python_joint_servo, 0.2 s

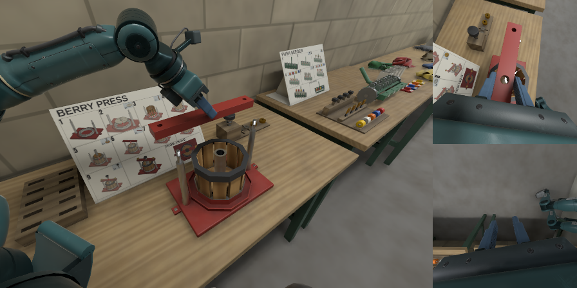R joints 125 67 -110 74 -80 106 -65, 456 -493 284, 0 0 -100, -95 31 0, 33. L joints 106 66 -83 119 90 -71 24, 476 216 289, 52 -30 -80, -53 -85 -2, 38. Torso joints 358. Base. Head 23 38. Camera 110 34 498, 72 31 -62, 39 -92 0
right.servo_j([2.186, 1.166, -1.921, 1.297, -1.400, 1.848, -1.142])
right.gripper.move(0.033)
left.servo_j([1.844, 1.156, -1.457, 2.079, 1.578, -1.247, 0.412])
left.gripper.move(0.038)
torso.move(0.358)
base.move(0.000, 0.000, 0.000)
head.move(0.399, 0.664)

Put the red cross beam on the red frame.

right.servo_j([2.187, 1.171, -1.921, 1.304, -1.400, 1.847, -1.140])
left.servo_j([1.829, 1.088, -1.467, 2.106, 1.534, -1.218, 0.510])
left.gripper.move(0.025)
torso.move(0.359)
